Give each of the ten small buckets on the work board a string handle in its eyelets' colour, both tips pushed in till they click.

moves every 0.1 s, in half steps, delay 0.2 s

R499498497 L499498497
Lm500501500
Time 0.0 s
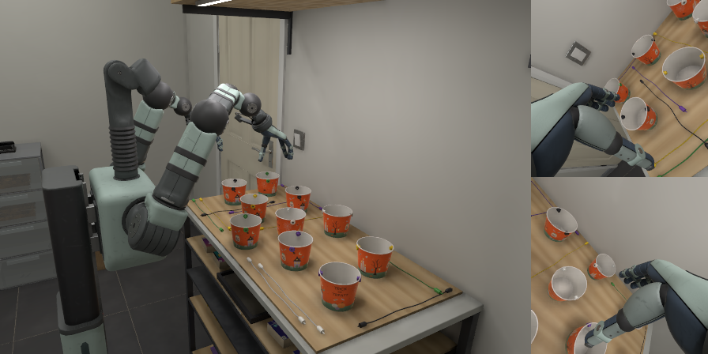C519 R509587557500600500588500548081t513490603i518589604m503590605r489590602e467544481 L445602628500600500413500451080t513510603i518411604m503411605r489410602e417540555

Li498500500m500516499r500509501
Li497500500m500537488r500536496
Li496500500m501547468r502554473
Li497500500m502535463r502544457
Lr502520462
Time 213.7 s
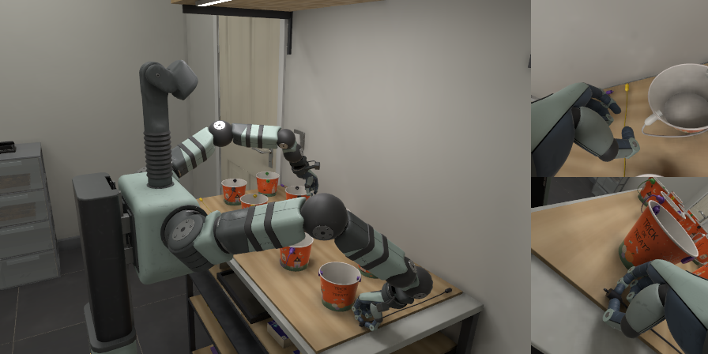C519 R566667454485599492453500588001t514528590i518546591m505536558r491534552e529580424 L547635593515597480452490413014t514479591i515442592m505463563r492466555e462574579

R508404479 L505476471528524503500
R505394485499502502500m500500498r500501498 L505476471530526504500
R498394504504510511500 L505480473530526504500
R487402525510518521500 L505482476530524504500
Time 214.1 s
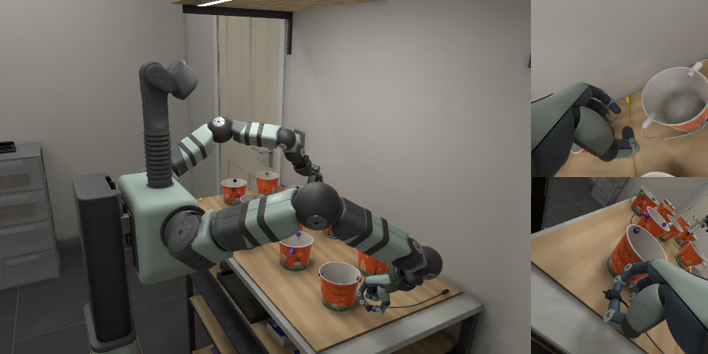C519 R568650450485599492453500588000t514528590i520546591m505536556r491534550e525573421 L549630588511599497438504422014t514479591i515442592m505463563r492466555e462570575

R478414543513524527500t504511495i498490494m500501499r500501498 L505486478530522504500
R473422558513524527500 L505486476530522502500e507494481
R470430568513524527500 L503490477530524504500
R472434573513524527500 L503490481530524504500
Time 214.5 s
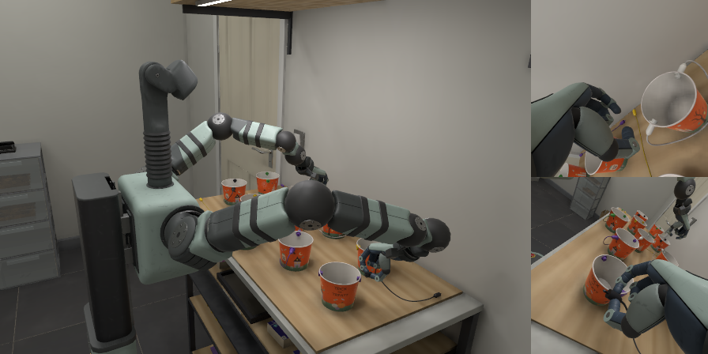C519 R566632455472596500464490593001t514528590i519546591m505536554r491535548e521570415 L550627584509599514426516434014t514479591i515442592m505463563r492466555e463566569

R479438577513526527500 L503492481531522505500
R486440578513526527500 L502496479531520505500
R494440578515526528500 L504498479531522505500
R504436576515524528500 L503498481531522505500
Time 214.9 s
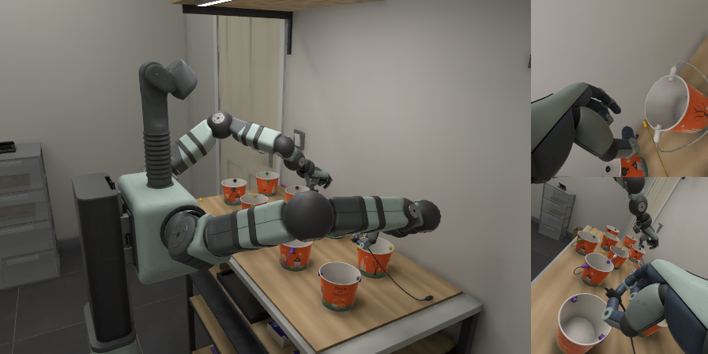C519 R560616473454587517487474596001t516528590i516546592m505537553r491536547e520574410 L552625580510592537415527455014t514479591i515442592m505463563r492466555e464564566

R515432572513524527500 L503498481531520505500
R523430570514524525500 L503500481531520505500
R528424561514526525500 L503500481531520505500
R528418552513526527500 L502500479531520505500
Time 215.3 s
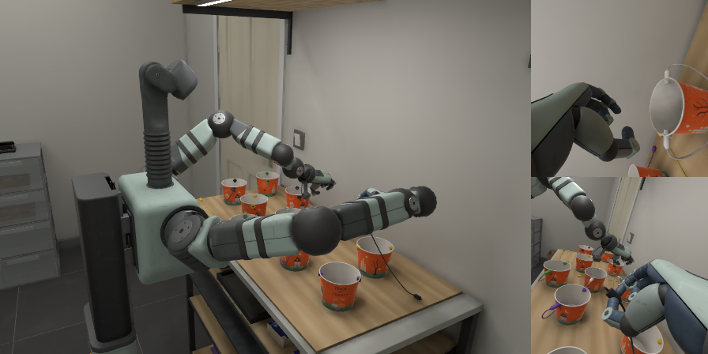C519 R561604487443576532507466594001t516528590i516546592m505537553r491536547e524581411 L553624576514583553409532473014t514479591i515442592m505463563r492466555e465562560

R521412542513526527500 L502500479531520505500
R518408536516524526500t500510495i502490494m500501499 L501502476533520505500
R515406532516524526500e510506521 L503500477533520505500
R514408534513526527500e509502522 L504498475531520505500
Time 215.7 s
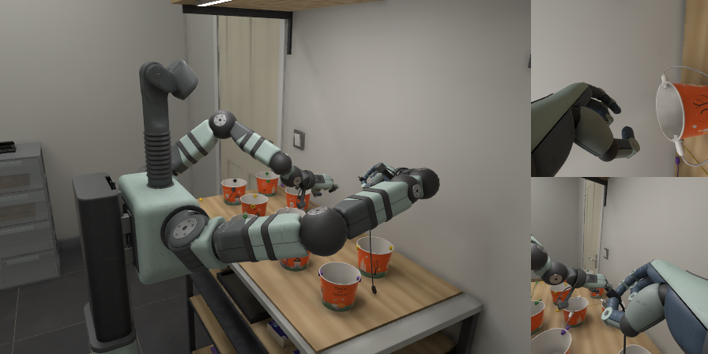C519 R568585499437558552534461585001t516528590i516546592m505537553r491536547e528584416 L555624572521568571405532498014t514479591i515442592m505463563r492466555e466561554

R515410541512526526500 L505496473531520505500
R520416550514524525500 L504496470531520505500
R526424560514524525500 L505492469533520505500e507504481
R530436569513526527500 L506490465530522506500e506506496
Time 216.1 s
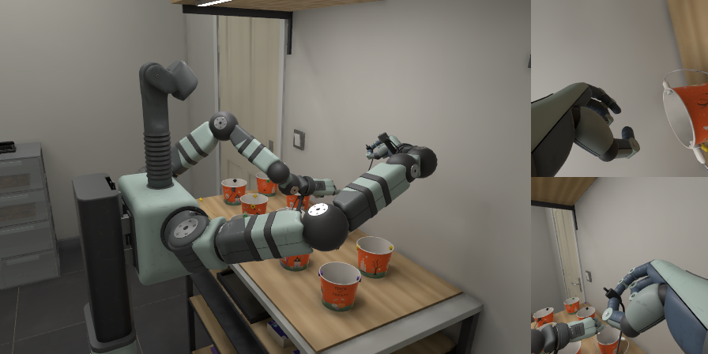C519 R572565508438539568556462573002t516528590i517546592m505538553r491536547e529583420 L557623566530551581405526519014t514479591i515442592m505463563r492466555e468561548

R530446578513526527500 L508488462530522506500e505506498
R528456583514524525500 L509484460530522506500e504506500
R520462589514524525500 L509480455530522506500e502500492
R511468593513526527500 L508478457529520505500e500498491
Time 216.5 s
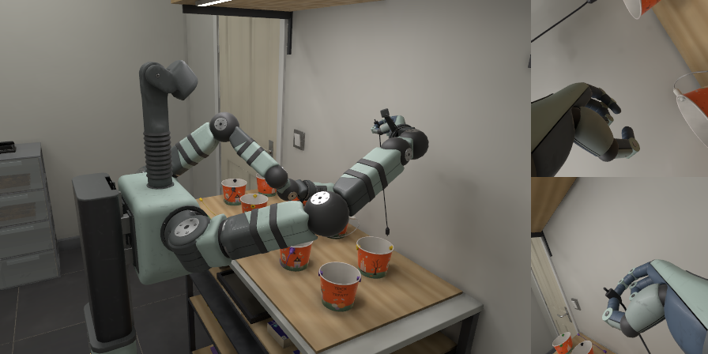C519 R579553521444522580573467560002t516528590i517546592m505538553r491536547e531581431 L559621560540535585408516536014t514479591i515442592m505463563r492466555e469561546

R499470596513526527500 L506478461524518505500e499500497
R490476596514526525500 L504482470518512505500e498498499
R479480599514526525500 L501488485508508502500
R469482597513526527500
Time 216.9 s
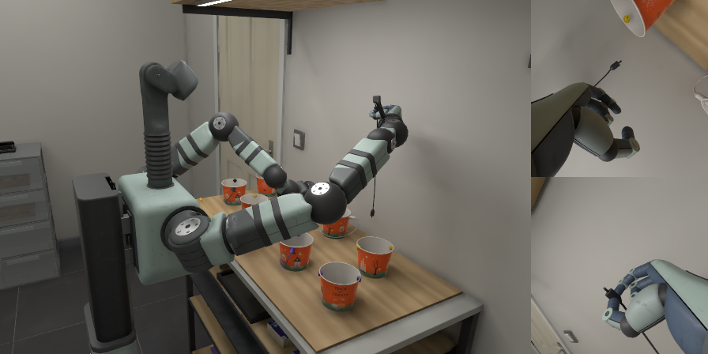C519 R583545543459502591589480541002t516528590i517546592m505538553r491536547e532580443 L562616550552519584415502552014t514479591i515442592m505463563r492466555e468561544

R463488587512524524500 L497498501500500500500
R460490574512520521500
R467492553508516515500
R476494535505512512500
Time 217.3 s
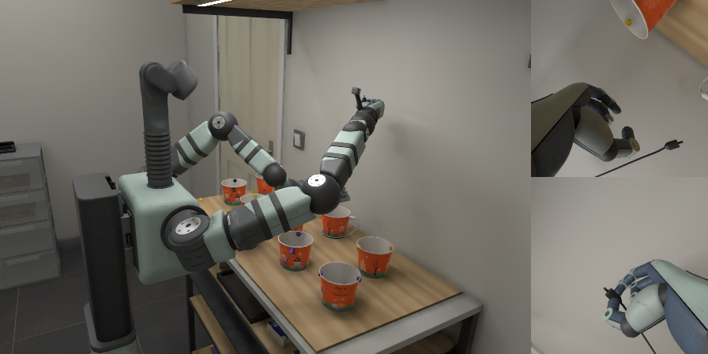C519 R578541562476487596597494523002t516528590i517546592m505538553r491536547e532580454 L563615549553517583416500554014t514479591i515442592m505463563r492466555e468560544

R485496517
hold
hold
hold
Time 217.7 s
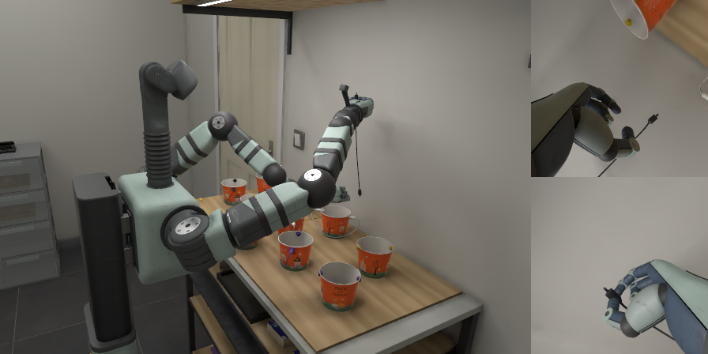C519 R574540569484482597599500517002t516528590i517546592m505538553r491536547e530579460 L563615549553517583416500554014t514479591i515442592m505463563r492466555e468560544

hold
hold
hold
hold
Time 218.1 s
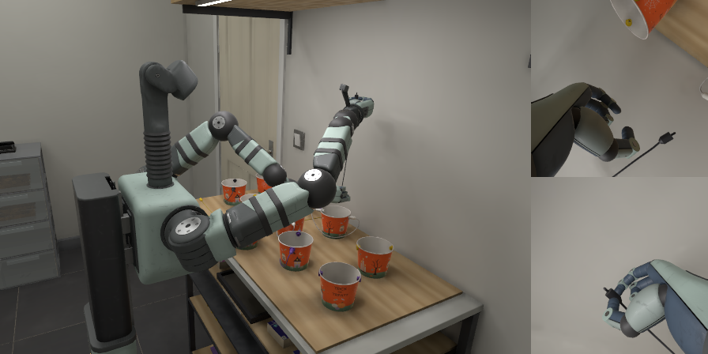C519 R574540569483483597599500517002t516528590i517546592m505538553r491536547e530579460 L563615549553517583416500554014t514479591i515442592m505463563r492466555e468560544

hold
hold
hold
hold
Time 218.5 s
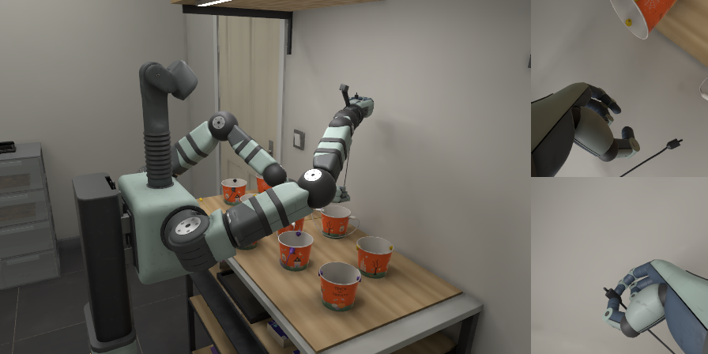C519 R574540569483483597599500517002t516528590i517546592m505538553r491536547e530579460 L563615549553517583416500554014t514479591i515442592m505463563r492466555e468560544

hold
hold
hold
hold
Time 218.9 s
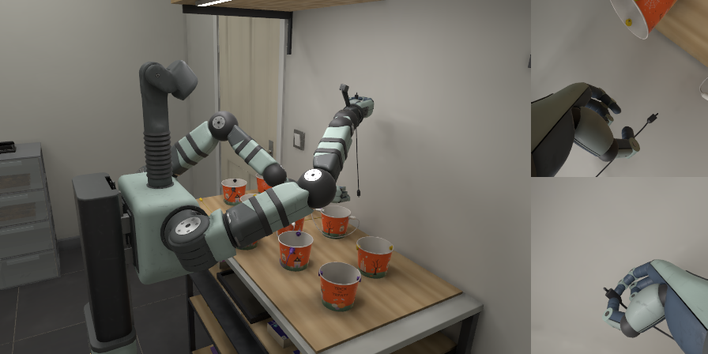C519 R574540569483483597599500517002t516528590i517546592m505538553r491536547e530579460 L563615549553517583416500554014t514479591i515442592m505463563r492466555e468560544

hold
hold
hold
hold
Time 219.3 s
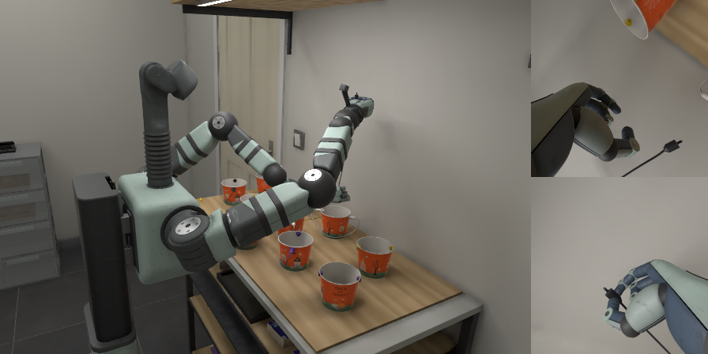C519 R574540569483483597599500517002t516528590i517546592m505538553r491536547e530579460 L563615549553517583416500554014t514479591i515442592m505463563r492466555e468560544

hold
hold
hold
hold
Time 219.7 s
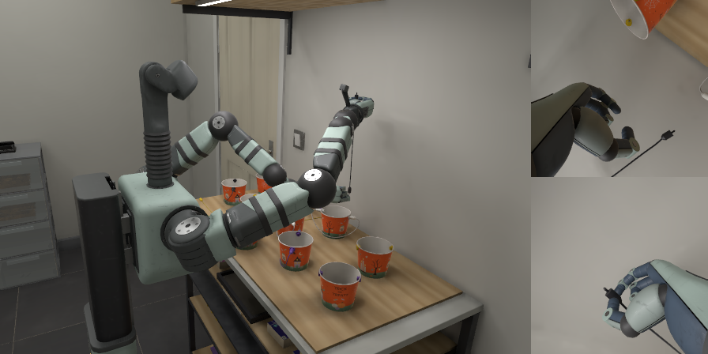C519 R574540569483483597599500517002t516528590i517546592m505538553r491536547e530579460 L563615549553517583416500554014t514479591i515442592m505463563r492466555e468560544

hold
hold
hold
hold
